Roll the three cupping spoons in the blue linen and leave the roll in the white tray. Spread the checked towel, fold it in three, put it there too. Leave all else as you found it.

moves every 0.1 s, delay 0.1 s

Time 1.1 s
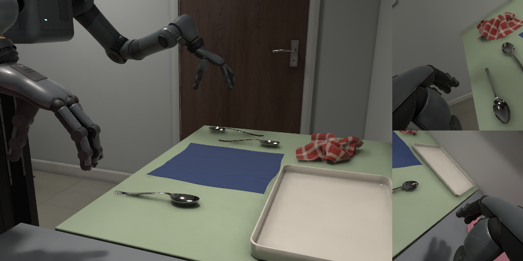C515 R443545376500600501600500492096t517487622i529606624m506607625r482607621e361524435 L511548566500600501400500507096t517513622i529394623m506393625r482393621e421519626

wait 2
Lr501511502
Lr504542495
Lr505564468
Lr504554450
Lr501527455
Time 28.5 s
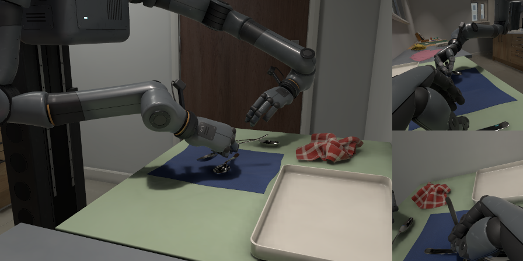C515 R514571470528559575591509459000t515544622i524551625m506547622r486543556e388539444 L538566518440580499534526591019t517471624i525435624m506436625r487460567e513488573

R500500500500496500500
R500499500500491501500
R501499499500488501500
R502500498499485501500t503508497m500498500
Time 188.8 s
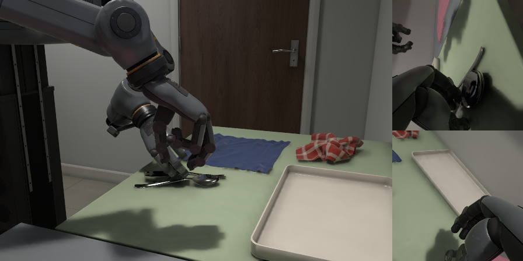C515 R488552393487599505599513494029t517524624i526569624m506569625r487541566e385472386 L485580450560580506483505598018t517470624i525435625m506436625r487460566e464528558

Lt500495500i499506500m500505500
Lt500496500i499506500m500505500
Lt500496500i499507499m500505500
Lt500495500i499508499m500505500
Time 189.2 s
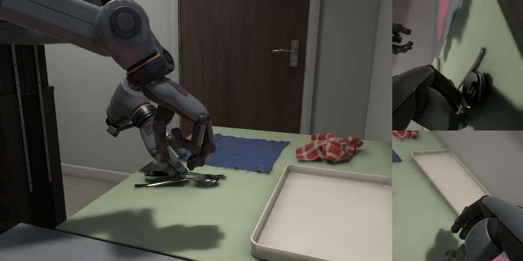C515 R488552393487599505599513494029t517524624i526569624m506569625r487541566e385472386 L485580450560580506483505598008t517466624i525441625m506442625r487460566e464528558

Li499507499m500500499
Lt500495500i499506500m500499500
Lt500499499i500501499m500501499
Lt501493498i500503498m500505499r500500499
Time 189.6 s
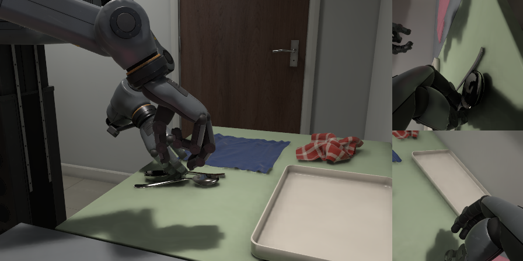C515 R488552393487599505599513494029t517524624i526569624m506569625r487541566e385472386 L485580450560580506483505598002t517463624i524446625m506442625r487460566e464528558

Lt501488495i500506497m500508497r500500497
Lt502485494i499508497m500508497
Lt501486495r500500497
Lr500500497
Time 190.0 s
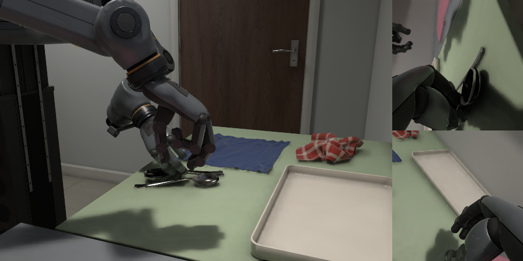C515 R488552393487599505599513494029t517524624i526569624m506569625r487541566e385472386 L485580450560580506483505598000t517460623i524446624m506445624r487460563e464528558

hold
Lr500500497
Lt501488495i499508497r500500497
L500499501
L500495502r500499498
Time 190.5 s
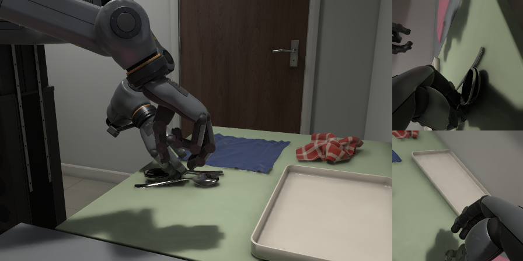C515 R488552393487599505599513494029t517524624i526569624m506569625r487541566e385472386 L485580450560580506483505598000t517460623i524446624m506445624r487460559e464528558

L501490501t501490497i499507498m500505498r500499498
L501487500t501492497i500505498m500504498e506496501
L499486500r500499499
L499488500t501490497i500505498m500505498
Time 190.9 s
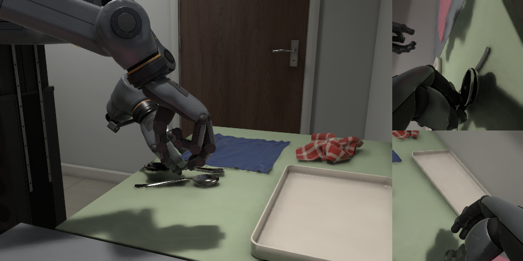C515 R488552393487599505599513495029t517524624i526569624m506569625r487541566e385472386 L486577451560580507483505598000t517461623i524447624m506445624r487459557e466527559

L500491500t501488496i500506498r500499499
Lt501487495m500506497
L500499500i499507497
Lm500507497
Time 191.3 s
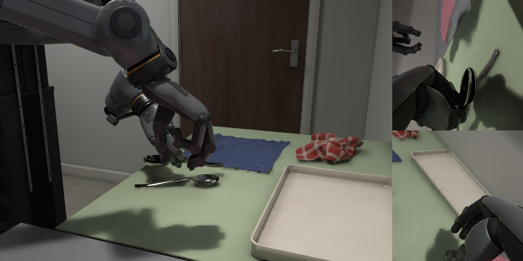C515 R488552393487599505599513494029t517524624i526569624m506569625r487541566e385472386 L485573451560580507483504598000t517460623i524447624m506445624r486458556e466527559

hold
L501496502500499500500
L504489505500497500500
L509487511500493500500
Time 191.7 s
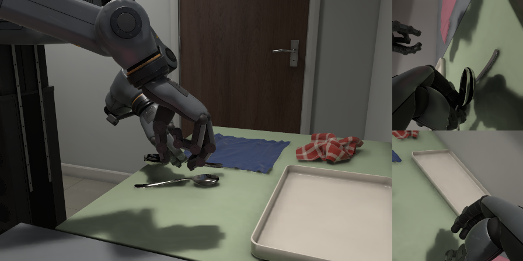C515 R488552393487599505599513494029t517524624i526569624m506569625r487541566e385472386 L486572451560580507482504598000t517460623i524447624m506445624r486458556e467526559

L515492517501489499500
L518498521502486498500
L519499522502485498500
L519500522501485498500e499500503
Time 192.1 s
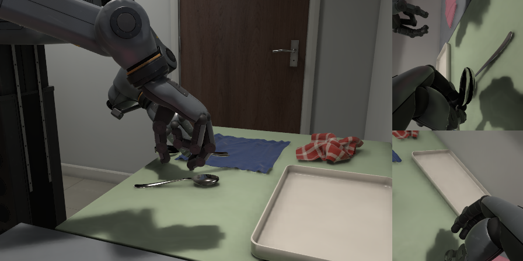C515 R488552393487599505599513494029t517524624i526569624m506569625r487541566e385472386 L493569459559578519465503594000t517460623i524447624m506445624r486458556e465527562

L520500522501486498500
L520499522502486498500
L520499522502485498500
L520499521502485498500
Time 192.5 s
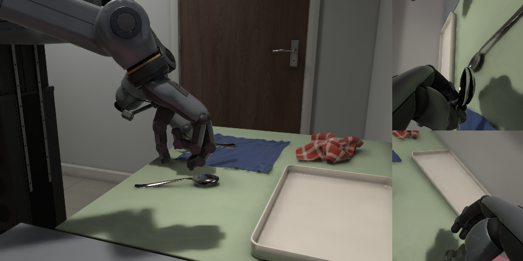C515 R488552393487599505599513494029t517524624i526569624m506569625r487541566e385472386 L500569468556577532448503585000t517460623i524448624m506445624r486458556e465527563

L519500521502486498500
L519499522502486498500
L520499522502486498500
L520499522502486498500m500508496
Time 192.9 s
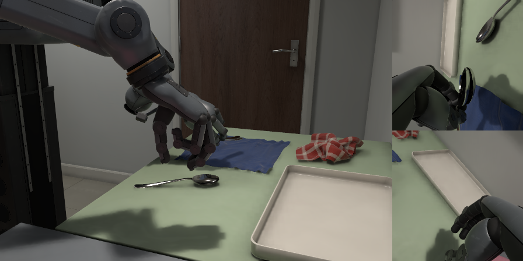C515 R488552393487599505599513494029t517524624i526569624m506569625r487541566e385472386 L510568479549574547429503570000t517460623i524448624m506445624r486458556e464528563

L520499522501486498500e503498499
L520501522501486498500e504498498
L520502522502485497500e503499497
L517507519502487498500e501500495
